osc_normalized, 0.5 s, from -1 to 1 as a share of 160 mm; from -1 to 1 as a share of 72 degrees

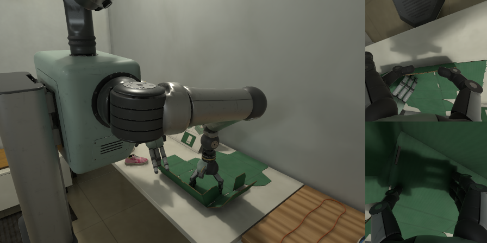R 501 -33 19, 0 1 -100, -51 86 1, 104, tips 0 -62 145, 23 60 146, 0 60 146, -23 60 146. L 360 145 104, 0 -21 -98, 37 91 -19, 44, tips 0 32 129, 23 -102 129, 0 -30 130, -23 -103 129. Base. Camera -160 -653 702, 59 71 -38, 78 -63 2

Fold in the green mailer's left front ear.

[0.000, 0.000, 0.000, 0.000, 0.000, 0.000, -0.69, 0.000, -0.005, 0.008, 0.000, 0.000, 0.000, 0.000, 0.008, -0.004, 0.000, 0.000, 0.000, 0.093, 0.017, -0.479, -0.001, 0.000, 0.014, 0.27, 0.000, 0.000, 0.000, 0.000, 0.000, 0.000, 0.000, 0.000, 0.000, 0.000, 0.000, 0.000, 0.000, 0.000, 0.000]
